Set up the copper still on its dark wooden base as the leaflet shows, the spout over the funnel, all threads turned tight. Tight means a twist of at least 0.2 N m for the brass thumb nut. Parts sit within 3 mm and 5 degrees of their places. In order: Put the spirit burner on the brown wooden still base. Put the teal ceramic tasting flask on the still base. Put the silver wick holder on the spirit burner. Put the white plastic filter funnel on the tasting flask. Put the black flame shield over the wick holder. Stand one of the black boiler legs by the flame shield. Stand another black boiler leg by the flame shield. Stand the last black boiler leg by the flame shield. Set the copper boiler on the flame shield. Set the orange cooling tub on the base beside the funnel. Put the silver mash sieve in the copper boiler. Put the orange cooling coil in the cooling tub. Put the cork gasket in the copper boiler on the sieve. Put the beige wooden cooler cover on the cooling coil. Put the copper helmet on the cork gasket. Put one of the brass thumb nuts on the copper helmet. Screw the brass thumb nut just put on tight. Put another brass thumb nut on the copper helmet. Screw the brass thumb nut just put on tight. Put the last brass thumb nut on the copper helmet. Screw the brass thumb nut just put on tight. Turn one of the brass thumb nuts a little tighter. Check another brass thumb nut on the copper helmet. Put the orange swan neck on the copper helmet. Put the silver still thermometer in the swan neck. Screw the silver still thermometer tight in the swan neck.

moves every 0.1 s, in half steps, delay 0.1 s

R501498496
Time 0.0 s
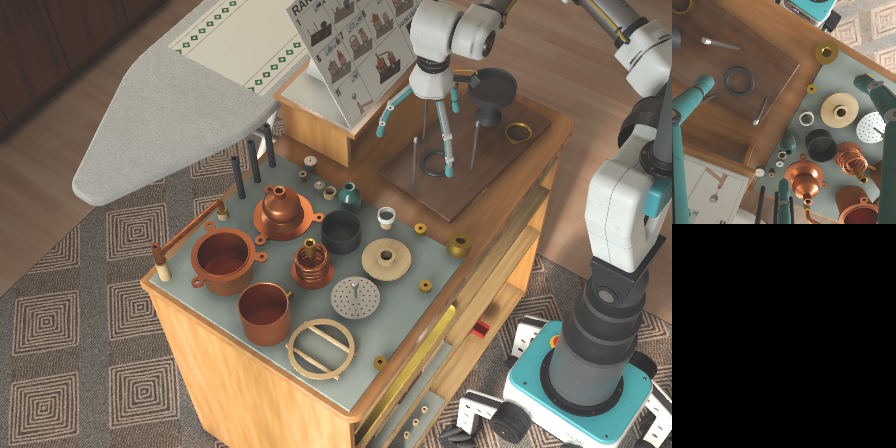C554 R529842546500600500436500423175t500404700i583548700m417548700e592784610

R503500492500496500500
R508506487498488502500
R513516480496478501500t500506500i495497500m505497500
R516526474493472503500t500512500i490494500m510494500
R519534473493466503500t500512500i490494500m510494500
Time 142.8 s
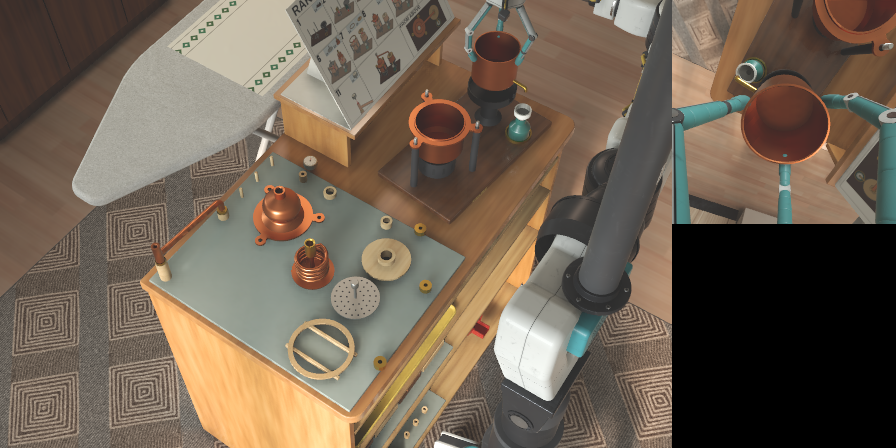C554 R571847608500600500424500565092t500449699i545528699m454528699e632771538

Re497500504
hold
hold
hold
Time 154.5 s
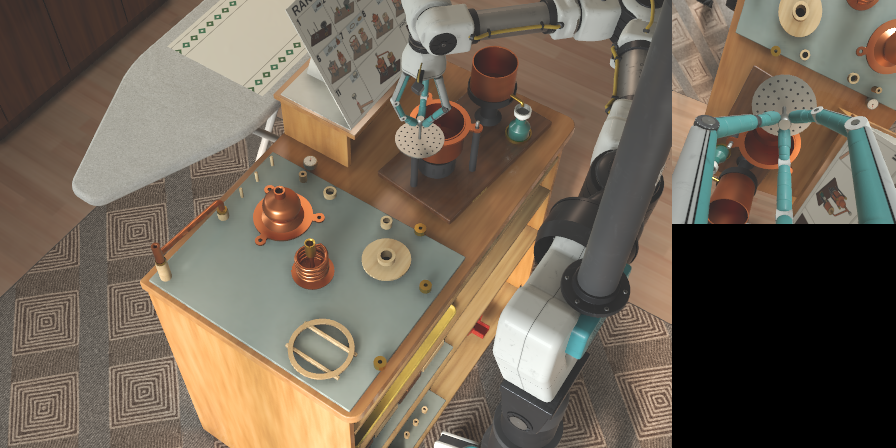C554 R528834557500600499426500568011t500488698i511506699m490506699e619768544

R568486615502506498500i486491494m514492494e537498486
R552514588e526502490
R534546554i487492495m513493495e515508494
R516558525
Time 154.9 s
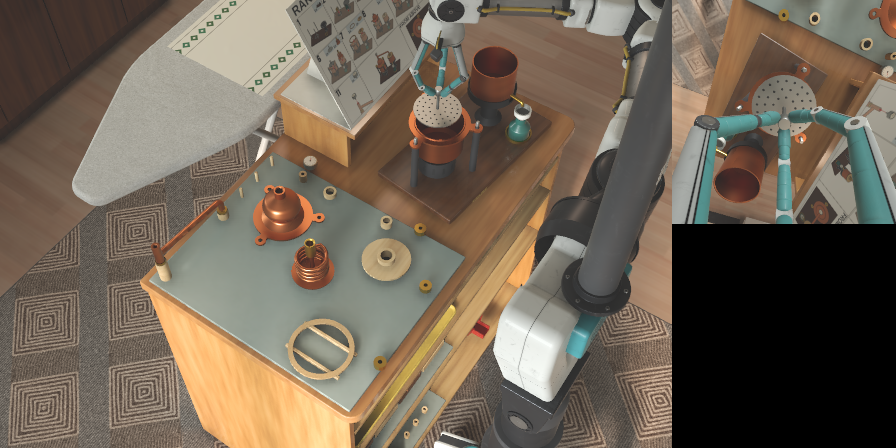C554 R537836572500600499428501569011t500488699i511506699m490506699e623768542

R507552509
R502534498t500509497i488493495m512493495
Rm511493495
R501504496t500508497
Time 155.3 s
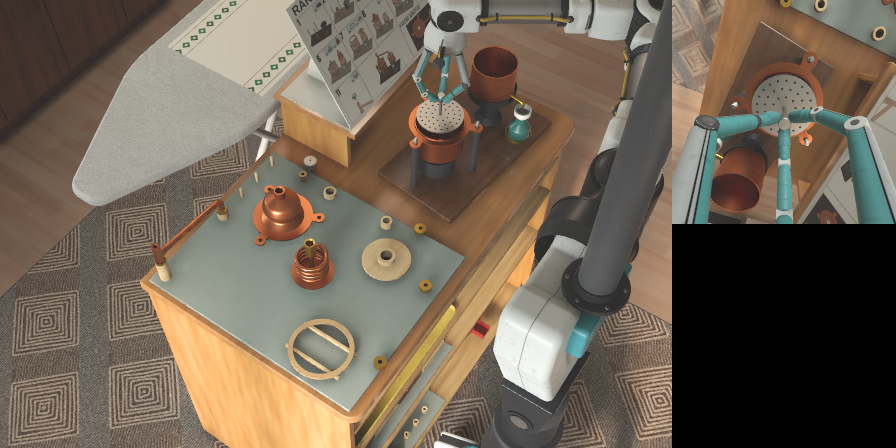C554 R538843574501600500428501570011t500488698i511506699m490506699e623769542

hold
hold
hold
R501504496500500502500t500510497i487492495m513493495
R503510494501500504500
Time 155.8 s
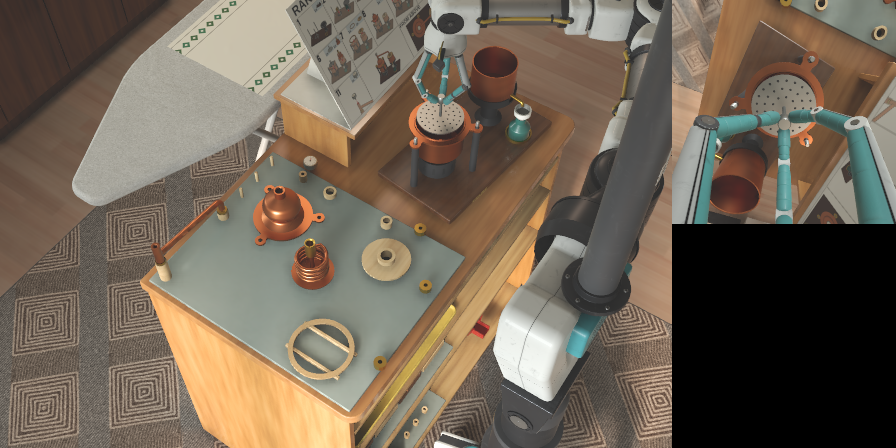C554 R538843574500600500428500570011t500488698i511506699m490506699e624769542

R503518494
R503520494
R501528496
R500536498
